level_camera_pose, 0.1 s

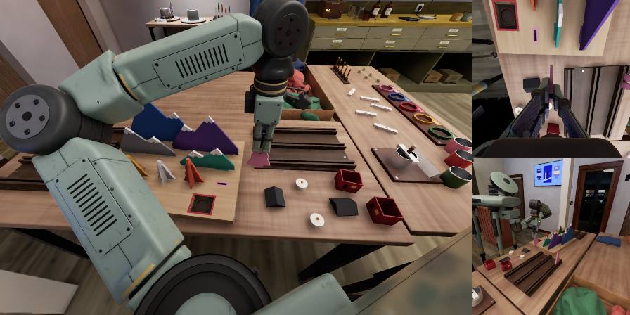R 65 301 328, 0 100 1, 11 -1 99, 5. Base. Camera 1308, 0 73 68, 100 0 0
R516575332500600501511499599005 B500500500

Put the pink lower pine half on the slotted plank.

R504577328500600500511500599000
